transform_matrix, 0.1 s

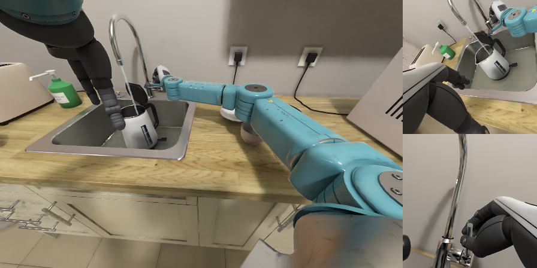R 862 -325 107, 84 11 -54, 51 -53 68, 4, tips 16 44 121, 21 61 125, 4 66 127. L 467 -72 207, 0 0 -100, -100 0 0, 96, tips 15 12 123, 21 -106 124, 4 -106 125. Camera 208 -57 314, 59 -51 -63, -66 -76 0
right matrix: 0.209 0.508 0.836 0.862 0.840 -0.531 0.113 -0.325 0.501 0.678 -0.537 0.107; gripper: 0.004; thumb: 0.016 0.044 0.121; index: 0.021 0.061 0.125; middle: 0.004 0.066 0.127
left matrix: 0.001 -1.000 0.000 0.467 -1.000 -0.001 0.000 -0.072 0.000 0.000 -1.000 0.207; gripper: 0.096; thumb: 0.015 0.012 0.123; index: 0.021 -0.106 0.124; middle: 0.004 -0.106 0.125

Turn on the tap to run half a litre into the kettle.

right matrix: 0.207 0.521 0.828 0.863 0.840 -0.529 0.123 -0.323 0.503 0.670 -0.546 0.104; thumb: 0.015 0.040 0.122; index: 0.020 0.057 0.123; middle: 0.004 0.061 0.125
